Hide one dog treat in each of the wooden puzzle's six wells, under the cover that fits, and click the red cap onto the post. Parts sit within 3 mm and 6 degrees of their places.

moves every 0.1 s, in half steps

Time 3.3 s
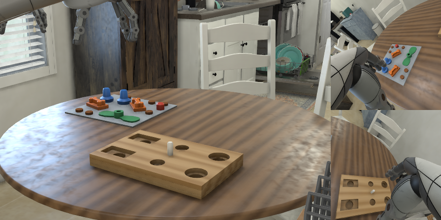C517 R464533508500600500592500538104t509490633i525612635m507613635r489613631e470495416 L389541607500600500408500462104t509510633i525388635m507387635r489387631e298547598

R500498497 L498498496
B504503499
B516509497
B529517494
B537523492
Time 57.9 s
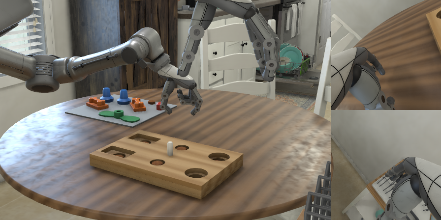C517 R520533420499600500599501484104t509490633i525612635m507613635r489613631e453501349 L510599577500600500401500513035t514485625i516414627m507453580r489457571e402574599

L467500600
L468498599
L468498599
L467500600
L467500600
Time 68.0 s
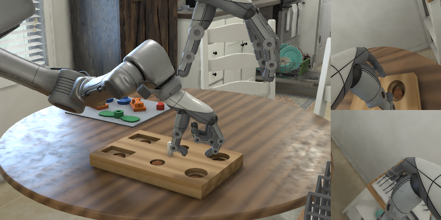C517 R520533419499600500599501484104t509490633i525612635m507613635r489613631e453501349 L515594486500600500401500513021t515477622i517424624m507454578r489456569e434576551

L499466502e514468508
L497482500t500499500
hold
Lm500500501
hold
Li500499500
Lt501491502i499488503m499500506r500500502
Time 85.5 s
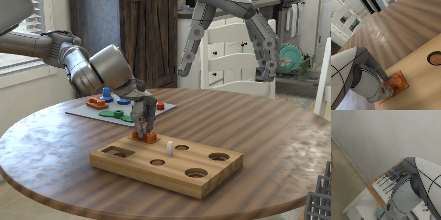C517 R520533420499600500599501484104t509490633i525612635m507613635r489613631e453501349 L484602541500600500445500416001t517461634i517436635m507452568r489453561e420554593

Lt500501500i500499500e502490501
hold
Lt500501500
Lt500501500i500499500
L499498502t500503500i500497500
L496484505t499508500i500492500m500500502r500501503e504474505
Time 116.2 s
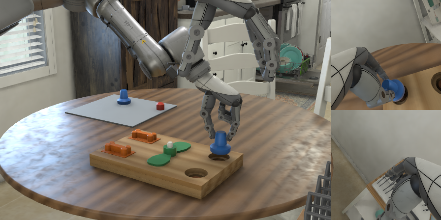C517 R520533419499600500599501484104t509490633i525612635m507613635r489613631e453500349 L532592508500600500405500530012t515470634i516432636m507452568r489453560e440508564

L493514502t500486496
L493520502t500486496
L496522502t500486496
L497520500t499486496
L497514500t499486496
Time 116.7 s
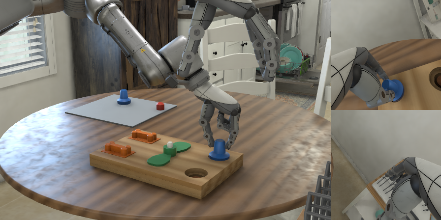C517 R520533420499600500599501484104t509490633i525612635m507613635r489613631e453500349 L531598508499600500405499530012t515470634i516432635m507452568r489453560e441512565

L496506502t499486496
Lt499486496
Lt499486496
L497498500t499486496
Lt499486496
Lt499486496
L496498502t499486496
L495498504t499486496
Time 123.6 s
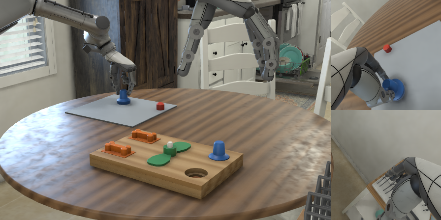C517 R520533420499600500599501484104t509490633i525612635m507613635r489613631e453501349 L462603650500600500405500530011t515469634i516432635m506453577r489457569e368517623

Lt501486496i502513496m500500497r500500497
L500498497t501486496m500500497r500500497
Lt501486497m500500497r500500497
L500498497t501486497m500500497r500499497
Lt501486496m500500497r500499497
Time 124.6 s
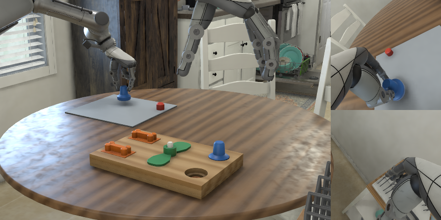C517 R520533420499600500599501484104t509490633i525612635m507613635r489613631e453501349 L462597648500600500405500530011t515469634i516432635m507452568r489454560e367515623

L515444446t500486496
L523448422t500486496
L528460406t500486497
L531470398t500487497e514464488
L533476397t500486496
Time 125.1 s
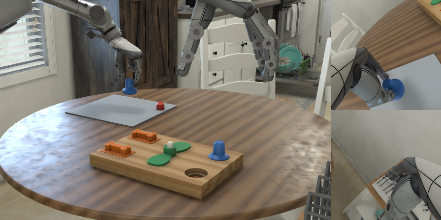C517 R520533420499600500599501484104t509490633i525612635m507613635r489613631e453501349 L470587625500600500405500530011t515469634i516432635m507451567r489453560e367504620

L532480394t500486496
L531484393t500486496
L532488394t500487496e544470481
L533490392t500487496
L533492392t500487496
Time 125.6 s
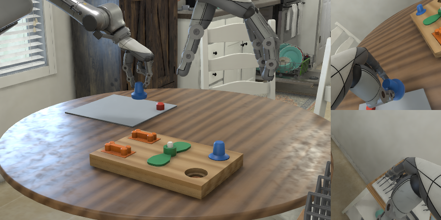C517 R520533420499600500599501484104t509490633i525612635m507613635r489613631e453501349 L480583596499600500405499530011t515469634i516432635m507451567r489453560e376495616

L532494394t500486496
L529496394t500486496
L531496393t500486496
L532498394t500487496e562508477
L532498394t500487496e565510474
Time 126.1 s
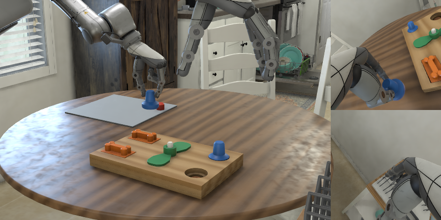C517 R520533420499600500599501484104t509490633i525612635m507613635r489613631e453501349 L489583567499600500405499530011t515469633i516432635m507451567r489453560e391495610

L531498396t500487497e567514471
L531498396t500486497e568516466
L531498396t500486497e570516460
L531498396t500486496e572516454
L533498397t500486496e571512449
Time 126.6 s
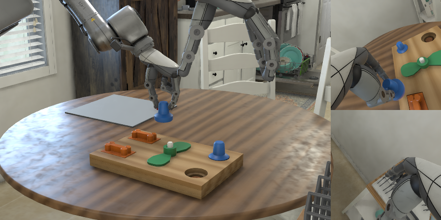C517 R520533420499600500599501484104t509490633i525612635m507613635r489613631e453501349 L499583538499600500405499530011t515469634i516431635m507451567r489453560e409498600

L531498396t500486496
L531498396t500487496
L531500396t500487496
L533502397t500486496e564510425
L531502396t500486496
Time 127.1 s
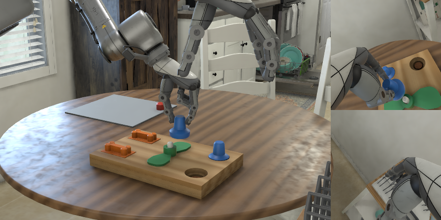C517 R520533420499600500599501484104t509490633i525612635m507613635r489613631e453501349 L507583512499600500405499530011t515469634i516432635m507451567r489453560e428500583

L530508397t500486496
L529514402t500486496
L525522416t500486496e545526424
L519528434t500486496e534528438
L510528463t500486496
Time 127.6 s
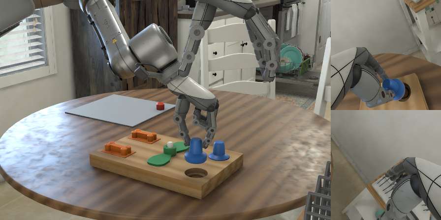C517 R520533419499600500599501484104t509490633i525612635m507613635r489613631e453500349 L516589486499600500405499530011t515469634i516431635m507451567r489453560e440506562

L502524487t500486496
L499514502t500486496
Lt500486496
Lt500486496
Lt499486496
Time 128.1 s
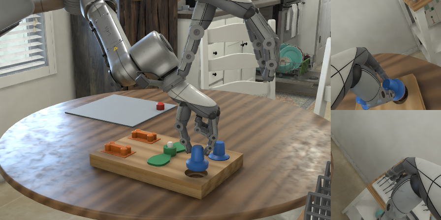C517 R520533420499600500599501484104t509490633i525612635m507613635r489613631e453501349 L516592486500600500405500530011t515469634i516431635m507451567r489453560e442510561

Lt499486496
Lt499486496
Lt499486496
L496498505t499486496
Lt499486496
Lt499486496
Lt499486496
Lt499486496
L496502502t499486496
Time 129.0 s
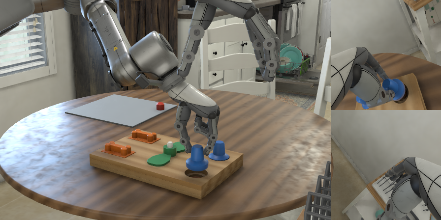C517 R520533420499600500599501484104t509490633i525612635m507613635r489613631e453501349 L516592486500600500405500530011t515469634i516432635m507451567r489453560e441510561

L495512504t499486496
L495520504t499486496
L496520502t499486496
L496518502t499486496
L496516502t499486496
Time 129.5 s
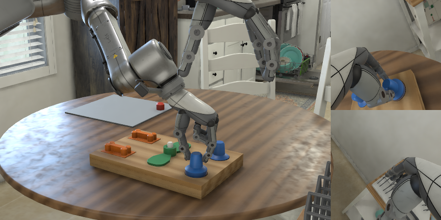C517 R520533420499600500599501484104t509490633i525612635m507613635r489613631e453501349 L516596487499600500405500530011t515469634i516432635m507451567r489453560e442514562

L499510502t499486496
L499504502t499486496
Lt499486496
Lt499486496
Lt499486496
Lt499493498i501507498
Lt500499500i500501500
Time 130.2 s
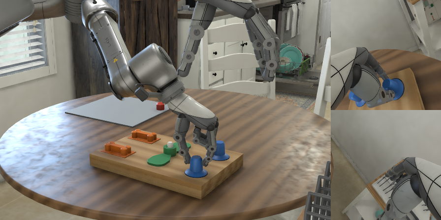C517 R520533420499600500599501484104t509490633i525612635m507613635r489613631e453501349 L516599487500600500405500530012t515470634i516431635m507451567r489453560e442515562

L497500500t500501500i500499500
hold
Lt500501500i500499500
Li500499500
L496490505t499505500i500495500m500500501
L496474509t499508500i500491500m500500502r500502505
L494466528t499506500m500502508r500503507e489468514
L491470556m500501509r500503507
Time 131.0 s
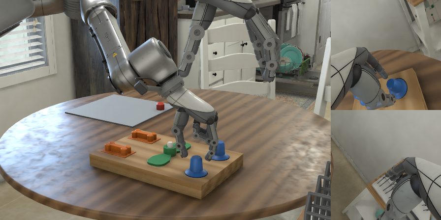C517 R520533420499600500599501484104t509490633i525612635m507613635r489613631e453501349 L515596488500600500405500530024t514477634i516423635m507452569r489455563e441512564

L487478580m500501508r500501505
L484486598m500500505r500500504
L483490605e458482566
L483492605
L482492604
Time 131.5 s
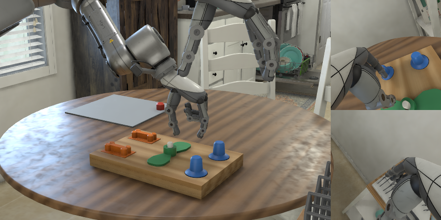C517 R520533420499600500599501484104t509490633i525612635m507613635r489613631e453501349 L512591515500600500405500530026t514479634i516420635m507453579r489457571e430507582

L481494606
L483494605m500500501e455482546
L483496605e457482540
L483496605e457484538
L483498605e458484533
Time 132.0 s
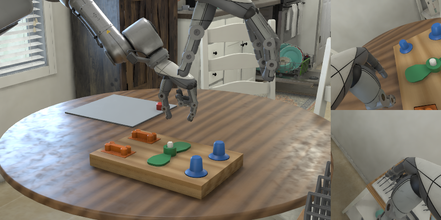C517 R520533420499600500599501484104t509490633i525612635m507613635r489613631e453501349 L508590541500600500405500530026t514479634i516420635m507453580r489457571e416503597

L483498605e461484528
L483498605e463480522
L483498605e470482517
L485500604e472484514
L483500602e475492514
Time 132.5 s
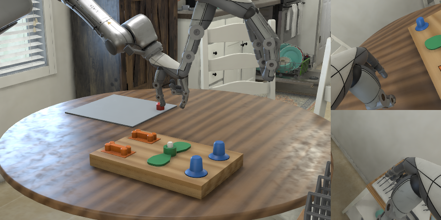C517 R520533420499600500599501484104t509490633i525612635m507613635r489613631e453500349 L504590572500600499405500530026t514479634i516420635m507453580r489457571e405498604

L482500604e473506520
L483502605
L483504605
L482506604
L483508605
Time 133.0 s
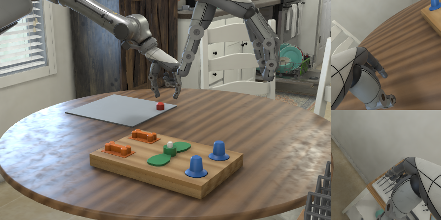C517 R520533420499600500599501484104t509490633i525612635m507613635r489613631e453501349 L499592601500600499405500530026t514479634i516420635m507453580r489457571e395505612

L485512604e488544516
L483516602
L484520591
L488528576
L491528551
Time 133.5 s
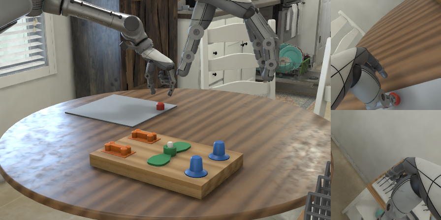C517 R520533420499600500599500484104t509490633i525612635m507613635r489613631e453500349 L496597627500600499405500530026t514479634i516420635m507453580r489457571e393518615

L494526525
L496518509503498500500
hold
L498500499
hold
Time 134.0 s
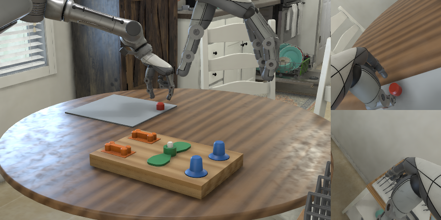C517 R520533420499600500599501484104t509490633i525612635m507613635r489613631e453500349 L495601630500600500404499529026t514479634i516420635m507453580r489457571e393521616

hold
hold
hold
L499496494
hold
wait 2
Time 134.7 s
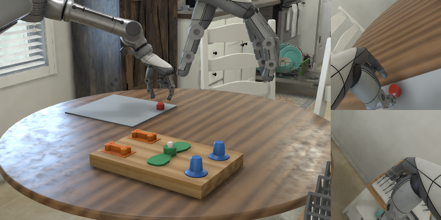C517 R520533420499600500599501484104t509490633i525612635m507613635r489613631e453500349 L495601630500600500404499529026t514479634i516420635m507453580r489457571e393521616

L497512500t501497500i500503500
L497528500t501495500i500505500e516518495
L497532500e512520494
L498526499t501496500i500505500e514520495
L497518500t501497500i500505500
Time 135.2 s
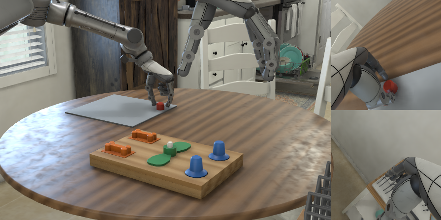C517 R520533420499600500599501484104t509490633i525612635m507613635r489613631e453501349 L495608630499600500404499530017t515473634i517426635m507453580r489457571e395524615

L496508499t501497500i500505500
Lt501497500i500505500
L498498499t501497500i500505500
Lt500501500i500501500
Lt501493499i501507498m500500499r500500499
